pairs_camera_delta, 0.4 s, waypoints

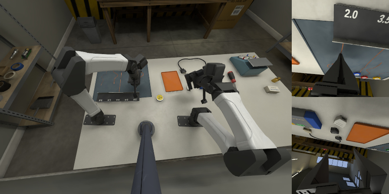R 312 -99 629, -3 -43 90, -90 41 16, 75. L -72 -76 702, 2 15 99, -100 -5 3, 2. Camera 624, 0 -46 -89

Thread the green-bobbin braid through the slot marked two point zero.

R: position x=+0 y=+0 z=+0 | L: position x=-2 y=+3 z=+1 rotation rx=+0.3 ry=-0.2 rz=-0.3 grip=-1
